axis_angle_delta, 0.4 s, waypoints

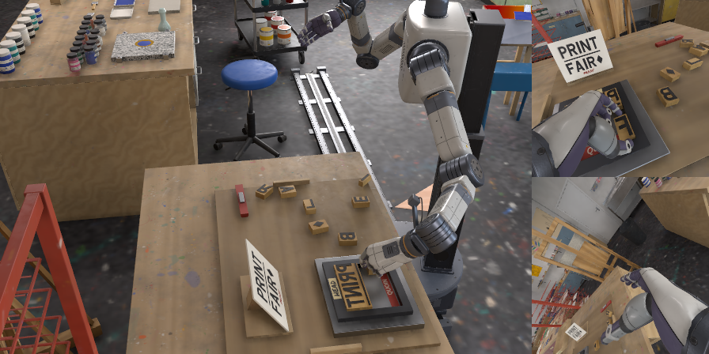R 436 -72 360, 10 98 -14, 93 -15 -35, 96, tips 15 -12 123, 21 106 124, 4 106 125, -13 107 122, -28 104 102. L 194 735 60, 7 -42 -91, -96 -27 5, 33, tips 14 -13 124, 15 -78 126, 6 -45 63, -11 -43 56, -22 -42 51. Base. Camera 292 1809 1092, 14 -80 -58, -99 -16 -2

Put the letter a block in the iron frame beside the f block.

right position: 0.0 0.0 0.0
left position: 2.2 -2.7 3.4; rotation: 0.60 -0.61 -0.52 9.6; gripper: 3.9; thumb: 0.1 0.3 0.0; index: 0.0 -0.6 -0.1; middle: 0.0 0.1 0.9; ring: 0.0 0.2 0.6; little: 0.1 0.2 0.7
base: 0.0 0.0 0.0
